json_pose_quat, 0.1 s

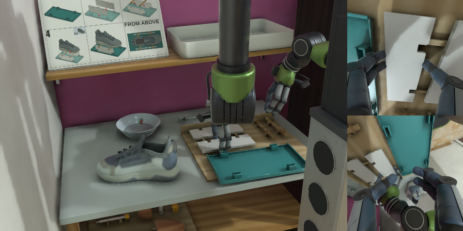R 394 -35 947, -7 44 -90, -97 17 16, 30, tips 0 -24 145, 12 23 147, -12 23 147. L 490 104 789, -1 0 -100, 100 1 -1, 64, tips 0 40 145, 12 -41 147, -12 -41 147. Base. Camera -628 509 1458, 89 -19 -42, -23 -97 -5
{"right": {"position": [0.394, -0.035, 0.947], "rotation": [0.112, -0.615, 0.755, 0.197], "gripper": 0.030, "thumb": [0.000, -0.024, 0.145], "index": [0.012, 0.023, 0.147], "middle": [-0.012, 0.023, 0.147]}, "left": {"position": [0.490, 0.104, 0.789], "rotation": [0.003, -0.702, -0.712, 0.003], "gripper": 0.064, "thumb": [0.000, 0.040, 0.145], "index": [0.012, -0.041, 0.147], "middle": [-0.012, -0.041, 0.147]}, "base": [0.000, 0.000, 0.000]}

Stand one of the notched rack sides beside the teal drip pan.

{"right": {"position": [0.395, -0.034, 0.950], "rotation": [0.105, -0.612, 0.756, 0.209], "index": [0.012, 0.022, 0.146]}, "left": {"position": [0.490, 0.104, 0.793], "gripper": 0.049, "thumb": [0.000, 0.017, 0.140], "index": [0.012, -0.020, 0.144], "middle": [-0.012, -0.020, 0.144]}}
